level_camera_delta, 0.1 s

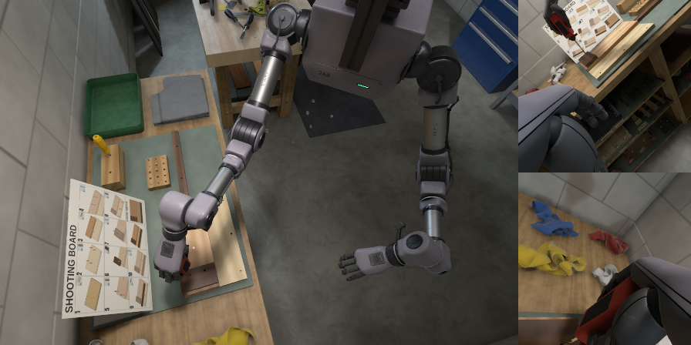R -209 884 182, 0 100 0, -27 0 -96, 36, tips 15 23 124, 23 73 125, 5 74 125, -13 71 121, -32 68 110. L 344 947 209, 0 100 0, 100 0 8, 88, tips 15 5 124, 25 -98 126, 5 -98 125, -15 -99 122, -38 -94 107. Base. Camera 1109, 2 87 49, 100 -2 0

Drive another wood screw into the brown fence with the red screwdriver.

R502511504501500500486t503532489i498478494m500486496r500494498l500501500 L500500500500500500501t501499500i500501500m500500500r500500500l499497499 B500500500
